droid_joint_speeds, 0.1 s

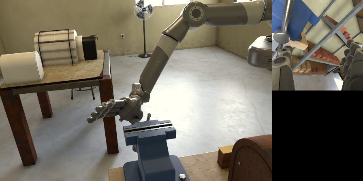R joints -33 82 19 67 74 74 -123, 435 705 959, -30 95 -4, 72 26 64, 152, tips 0 -86 179, 30 90 178, 0 90 178, -30 90 178. Torso joints 863. Camera -6 1179 1388, 54 -73 -41, -82 -57 -6

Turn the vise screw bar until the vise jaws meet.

[0.21, -0.26, 0.13, 0.75, 0.11, -0.02, -0.48, 0.00, 0.000, -0.016, -0.010, 0.000, 0.000, 0.000, 0.000, 0.000, 0.000, 0.000, 0.000, 0.000, 0.000]
